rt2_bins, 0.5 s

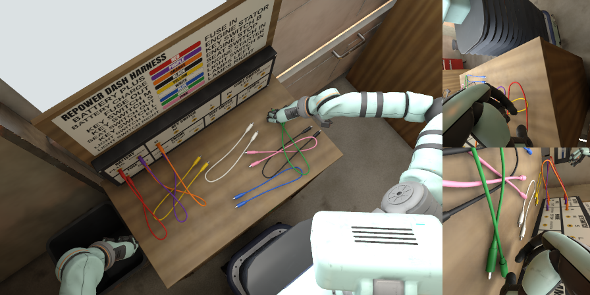R 508 -258 20, 59 -11 -80, 17 99 -1, 10, tips 14 23 91, 14 56 92, 5 37 63. L 445 343 144, 60 3 -80, 52 74 42, 10, tips 14 -23 90, 14 -56 91, 5 -36 63. Base. Camera 242 160 1075, 25 -18 -95, -60 -80 0

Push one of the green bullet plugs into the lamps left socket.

0 128 128 115 128 128 128 223 128 128 128 128 128 128 128 128 128 128 128 128 128 128 128 222 128 128 128 128 128 128 128 128 128 128 128 128
